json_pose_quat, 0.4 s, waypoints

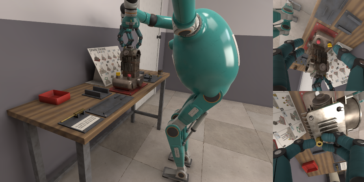R 466 125 976, 0 0 -100, -97 25 0, 11, tips 0 -15 130, 12 13 131, -12 14 131. L 327 326 1003, 11 -24 -97, 91 42 0, 63, tips 0 41 145, 12 -39 147, -12 -39 147. Base. Camera -89 1158 1063, 38 -86 -33, -91 -42 4
{"right": {"position": [0.466, 0.125, 0.976], "rotation": [0.000, -0.613, 0.790, 0.000], "gripper": 0.011, "thumb": [0.000, -0.015, 0.130], "index": [0.012, 0.013, 0.131], "middle": [-0.012, 0.014, 0.131]}, "left": {"position": [0.327, 0.326, 1.003], "rotation": [0.112, 0.534, 0.835, -0.070], "gripper": 0.063, "thumb": [0.000, 0.041, 0.145], "index": [0.012, -0.039, 0.147], "middle": [-0.012, -0.039, 0.147]}, "base": [0.000, 0.000, 0.000]}

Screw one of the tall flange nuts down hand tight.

{"right": {"position": [0.470, 0.127, 0.975], "rotation": [0.000, -0.904, 0.428, 0.000], "thumb": [0.000, -0.014, 0.130], "index": [0.012, 0.013, 0.130]}, "left": {"index": [0.012, -0.040, 0.147]}}
